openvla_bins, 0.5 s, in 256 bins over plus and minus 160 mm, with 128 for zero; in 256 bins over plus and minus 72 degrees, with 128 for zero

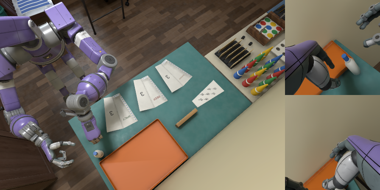R -331 270 783, 97 5 24, 4 93 -36, 58, tips 14 11 125, 24 83 125, 6 83 125, -10 40 66. L -235 207 835, 4 45 89, -42 -81 42, 17, tips 15 -25 125, 15 -69 126, 6 -43 74, -10 -40 66. Base. Camera 1021, 1 -36 -93

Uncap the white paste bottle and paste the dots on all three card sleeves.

133 139 155 128 128 128 154 128 128 128 128 128 128 128 128 128 128 128 128 129 151 124 128 128 128 44 128 128 128 128 128 128 128 128 128 128 128 128 128 128 128
